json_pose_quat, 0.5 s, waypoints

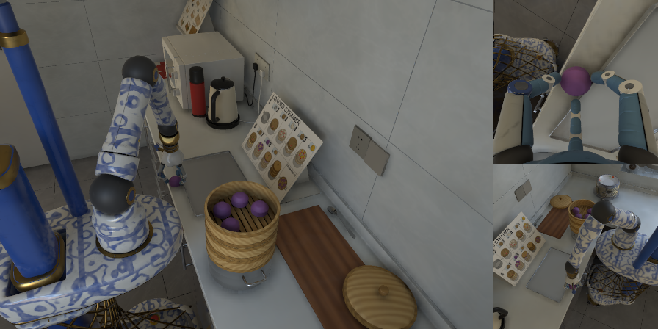R 276 367 32, 0 -1 -100, 100 -1 0, 54, tips 0 -34 147, 31 18 147, -31 18 146. Base. Camera 121 -741 968, 31 72 -62, 93 -37 3
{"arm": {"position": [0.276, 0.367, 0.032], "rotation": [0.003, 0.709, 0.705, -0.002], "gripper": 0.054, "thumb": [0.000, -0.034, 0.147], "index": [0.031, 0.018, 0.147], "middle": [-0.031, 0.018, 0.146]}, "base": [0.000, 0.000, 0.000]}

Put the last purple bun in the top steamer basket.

{"arm": {"position": [0.276, 0.367, 0.021], "rotation": [0.003, 0.709, 0.705, -0.001], "gripper": 0.032, "thumb": [0.000, -0.025, 0.145], "index": [0.022, 0.013, 0.144], "middle": [-0.023, 0.013, 0.145]}}
